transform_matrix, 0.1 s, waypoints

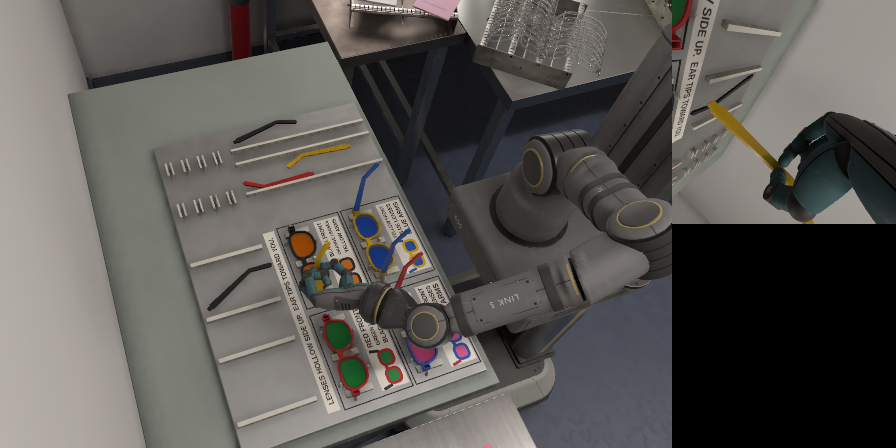R 498 16 162, 3 -98 -20, 99 5 -12, 0, tips 15 30 91, 16 46 92, 5 38 53. Base. Camera 715 460 1088, -25 -46 -85, -93 35 9
matrix: -0.131 0.991 0.028 0.498 0.199 0.054 -0.979 0.016 -0.971 -0.122 -0.204 0.162; gripper: 0.000; thumb: 0.015 0.030 0.091; index: 0.016 0.046 0.092; middle: 0.005 0.038 0.053
base: 0.000 0.000 0.000

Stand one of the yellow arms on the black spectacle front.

matrix: -0.063 0.997 -0.041 0.486 0.095 -0.035 -0.995 0.003 -0.994 -0.067 -0.092 0.133; thumb: 0.016 0.036 0.088; index: 0.017 0.041 0.088
